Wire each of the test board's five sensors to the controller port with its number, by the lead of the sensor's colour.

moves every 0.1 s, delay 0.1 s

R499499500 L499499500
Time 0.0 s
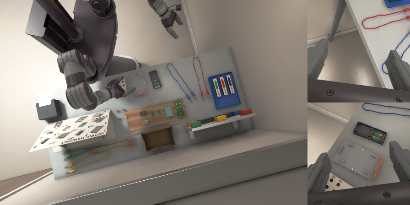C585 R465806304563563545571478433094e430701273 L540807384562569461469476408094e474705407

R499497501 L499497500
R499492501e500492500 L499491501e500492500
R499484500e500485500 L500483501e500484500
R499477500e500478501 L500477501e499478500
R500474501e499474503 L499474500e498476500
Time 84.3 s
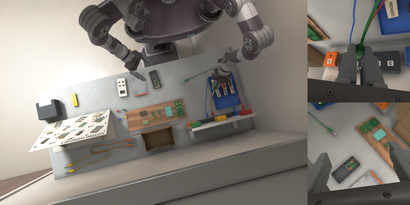C585 R494780315567563462469478408094e450675334 L596812295491584446599500484012e602695328

L521492474500482500500
L522496473499482500500
L522502472499482499500
L521510473500483499500
L516522479500487500500
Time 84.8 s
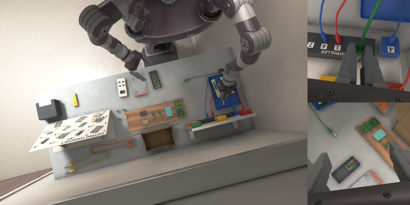C585 R494780315567563462469478408094e450675334 L607812282507584446599500514012e599695325

L511533486500492500500
L505538492
L502537496
L500523500
L500508502
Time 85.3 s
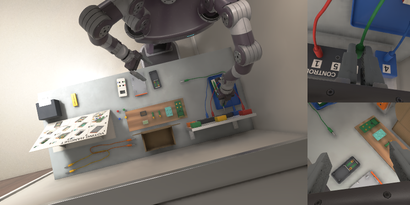C585 R494780315567563462469478408094e450675334 L611830275513584447597500524012e599713319

hold
hold
hold
hold
L502499495
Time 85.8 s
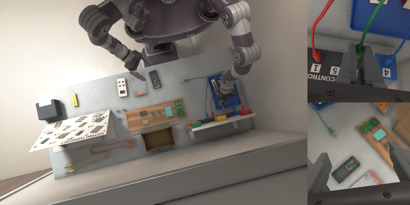C585 R494780315567563462469478408094e450675334 L611830275513584447597500523012e599714319

L504499490
L504499487
L504499488
L504499487
L504498487
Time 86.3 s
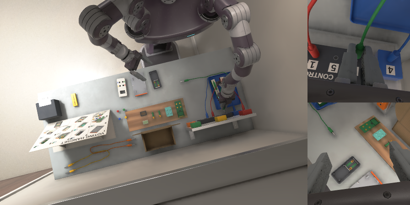C585 R494780315567563462469478408094e450675334 L612830269512584447597500523012e599715318

L504498486
L505497484
L505497484
L506498484498499499500
L505498486
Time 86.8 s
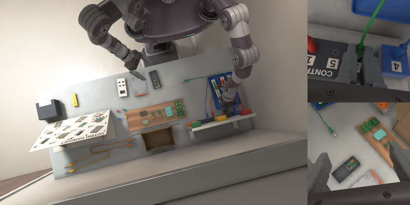C585 R494780316568563462469478408094e450675334 L614830264512585449597500523012e599717317

L505498487
hold
L505498488
L504498493497500499500
L502498498
